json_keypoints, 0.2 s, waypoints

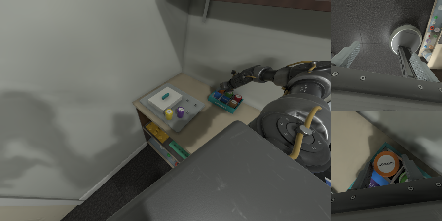R 435 -802 68, 49 -27 -82, -48 -88 1, 64. L 305 391 368, 0 0 -100, 0 -100 0, 110. Base. Head -34 50. Camera 114 -44 634, 53 -36 -77, -56 -83 0
{"right": {"points": [376.0, -769.1, 167.1, 455.4, -765.1, 67.9, 415.3, -838.8, 68.4]}, "left": {"points": [305.2, 390.9, 488.2, 305.1, 326.0, 368.2, 305.2, 456.0, 368.2]}, "base": [0.0, 0.0, 0.000], "head": [-0.598, 0.872]}

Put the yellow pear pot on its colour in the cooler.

{"right": {"points": [376.3, -769.5, 186.0, 455.5, -765.3, 86.7, 415.5, -839.0, 87.0]}, "left": {"points": [305.3, 391.0, 488.2, 305.3, 326.0, 368.2, 305.3, 456.0, 368.2]}}
